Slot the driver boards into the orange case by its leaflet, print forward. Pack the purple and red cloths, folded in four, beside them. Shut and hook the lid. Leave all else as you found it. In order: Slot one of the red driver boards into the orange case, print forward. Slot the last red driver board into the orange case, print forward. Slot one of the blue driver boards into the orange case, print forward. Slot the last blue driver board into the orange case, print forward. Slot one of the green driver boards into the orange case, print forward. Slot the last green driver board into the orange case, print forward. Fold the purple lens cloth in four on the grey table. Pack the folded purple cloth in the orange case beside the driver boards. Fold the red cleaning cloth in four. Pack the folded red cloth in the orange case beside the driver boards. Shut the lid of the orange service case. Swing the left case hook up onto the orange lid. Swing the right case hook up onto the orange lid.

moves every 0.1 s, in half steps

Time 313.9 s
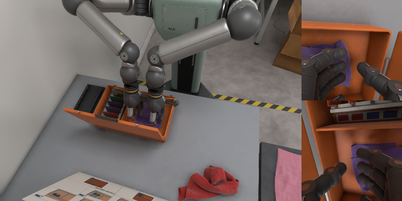C556 R464702365493597477526524594016t500483645i523516647m500516647r477516647e422602431 L488702357493597477474476407016t500517645i523484646m500484647r477484646e561602382

R504466509511500496500 L504468509511500496500
R505468514511500496500 L507468514511500496500
R507468516511500496500 L507468516511500496500
R508472518509500498500 L506470518509500496500
R506474518509500498500 L506474518507500497500e498486510
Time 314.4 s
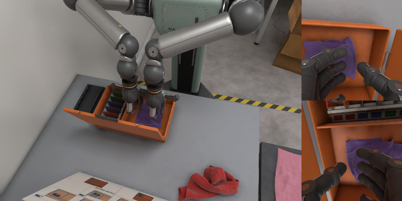C556 R465694369496599486526514595016t500483645i523516647m500516647r477516647e423598433 L489694360496599487473486405016t500517645i523484646m500484647r477484646e561599384

R505480514507500497500 L505482515506500499500
R504488509504500499500 L506488510504500499500
hold
R503498503 L501498502
hold
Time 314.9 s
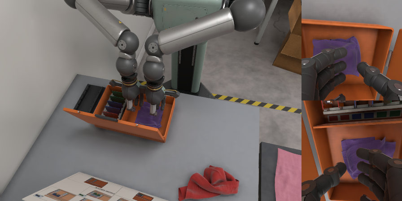C556 R465691371497599490527511596016t500483645i523516647m500516647r477516647e424597434 L489692362497599490473489404016t500517645i523484646m500484647r477484646e562597385

hold
R501502502498500500500 L501502502
R500506502496500501500 L501508502496500501500
R499516504491500502500e493504503 L497516503491500502500
R499522506489500502500e488508506 L495522505489500504500
